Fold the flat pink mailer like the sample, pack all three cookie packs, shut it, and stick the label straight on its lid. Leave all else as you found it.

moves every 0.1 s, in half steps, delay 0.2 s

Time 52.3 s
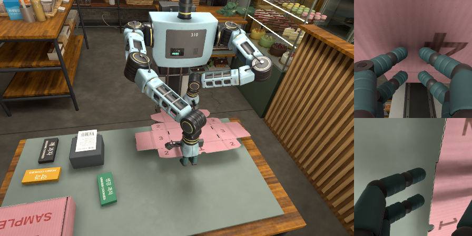C541 R525675379500600500476500597069t519507623i519592615m481592615r481507619e472601431 L532692480496598517403500475013t519515631i519485631m481485631r481515631e605612467

R492512532 L500496502
R493508524 L500486502
R495504518 L500474502
L500462502t500500499
L500456496498500502500
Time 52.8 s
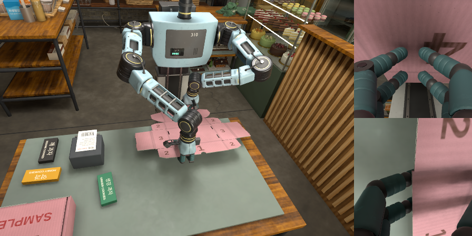C541 R523679385500600500476500597069t519507623i519592615m481592615r481507619e465601430 L532691480496598517403500475013t519515632i519485631m481485631r481515631e605611467

L505456474495500510500
L511460447491498518500
L519466413486496527500e566472540
L524472391482496535500e571476550
L527474375480496539500e571486556
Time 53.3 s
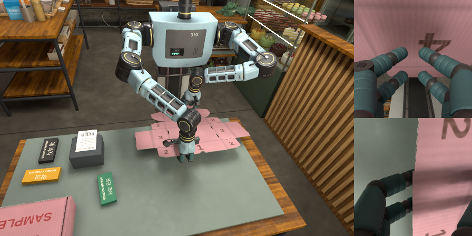C541 R523679386500600500476500597069t519507623i519592615m481592615r481507619e465601430 L532682476491598515403495475013t519515631i519485631m481485631r481515631e610607468

L527476373478494541500
L527476373478494541500
L525480377478494541500
R500500504 L520488395482496535500
R498502506 L517502417484496527500
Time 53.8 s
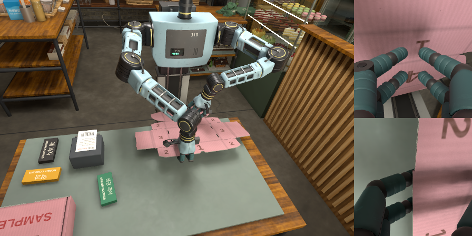C541 R523679386500600500476500597069t519507623i519592615m481592615r481507619e465601430 L537677451464593501410466474013t519515631i519485631m481485631r481515631e624604479

R498506508 L511520449
R495506510 L505536476494498508500
R495508510 L500546494498498504500
R495506510i500500499m500500499 L498548502
R497506510t500500499 L498544502
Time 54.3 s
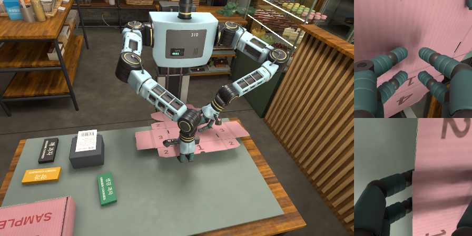C541 R523680387500600500476500597069t519507623i519592615m481592615r481507619e464601430 L540678434448585492418448477013t519515631i519486631m481485631r481515631e626609483

Rr500503497 L498536504
R500500506t500501498r500505496 L496526504i500492504
Rt500502498r500507494 Li500489505
Rt500503498r500508493 Li500486506
Rr500508493 Li500484506m500495502
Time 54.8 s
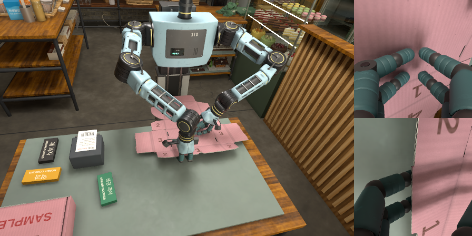C541 R522682388500600500476500597070t519507622i519592615m481592615r481506620e463602430 L540685433447585491419447477004t519515631i519494627m481488630r481515631e626612483

Li500482507m500494502
Li500480507m500493502
Rt500498502r500499501 Li500479508m500493503
Rr500497502 Li500477507m500492503
R498492504r500497502 Li500476507
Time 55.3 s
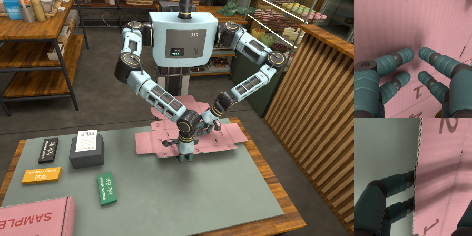C541 R522682388500600500476500597067t519509621i519592615m481592615r481509618e463602430 L540685433447585490419447477005t519515631i519493628m481489630r481515631e625612483

R493488512500502498500r500500499 Li500475507m500492503
R487482523500504500500r500503496 Li500474506
R482472539500504500500t500502499r500506494 Li500473506m500492503
R479468553500504500500t500503497r500509492 Li500473506m500492503
R480470565t500505496r500512490 Li500472506
